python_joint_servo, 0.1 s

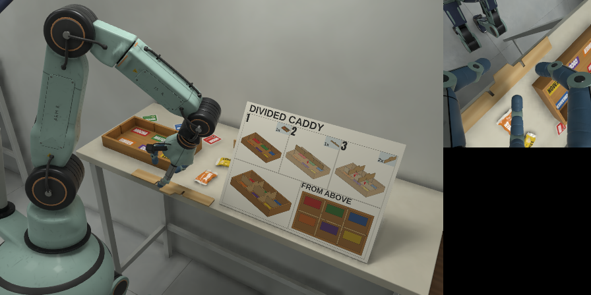R joints 49 2 124 27 77 -97, 214 -130 936, -5 54 -84, 84 48 25, 65, tips 0 -48 147, 31 18 147, -32 18 147. Torso joints 150. Base. Camera -459 -827 1647, 67 50 -55, 60 -80 1
arm.servo_j([0.857, 0.027, 2.171, 0.467, 1.345, -1.695])
arm.gripper.move(0.065)
arm.move_thumb(0.000, -0.048, 0.147)
arm.move_index(0.031, 0.018, 0.147)
arm.move_middle(-0.032, 0.018, 0.147)
torso.move(0.150)
base.move(0.000, 0.000, 0.000)

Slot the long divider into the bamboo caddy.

arm.servo_j([0.926, 0.098, 2.159, 0.510, 1.421, -1.675])
arm.gripper.move(0.043)
arm.move_thumb(0.000, -0.036, 0.147)
arm.move_index(0.021, 0.012, 0.147)
arm.move_middle(-0.021, 0.012, 0.147)
